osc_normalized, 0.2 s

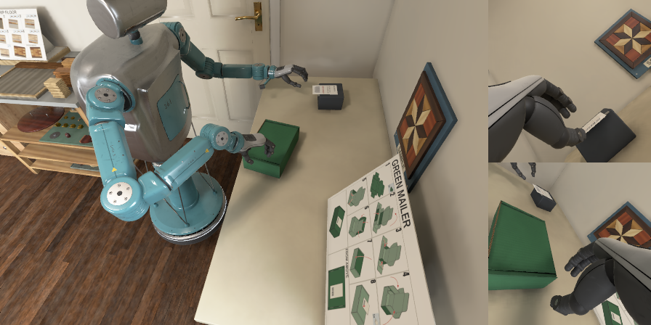R 514 -156 896, 13 11 -99, 77 62 17, 48, tips 16 16 124, 21 79 125, 4 79 126. L 614 395 850, 82 -8 -57, -57 6 -82, 31, tips 15 -24 124, 21 -70 126, 4 -69 126. Base. Camera 665 -751 1561, -22 63 -74, 97 23 -10

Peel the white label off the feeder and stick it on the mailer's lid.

[0.000, 0.000, 0.000, 0.000, 0.000, 0.000, 0.15, 0.000, 0.014, 0.000, 0.000, -0.019, 0.000, 0.000, -0.019, 0.000, 0.000, 0.000, 0.000, 0.000, 0.000, 0.000, 0.36, 0.000, 0.000, 0.000, 0.000, 0.000, 0.000, 0.000, 0.000, 0.000, 0.000, 0.000, 0.000]
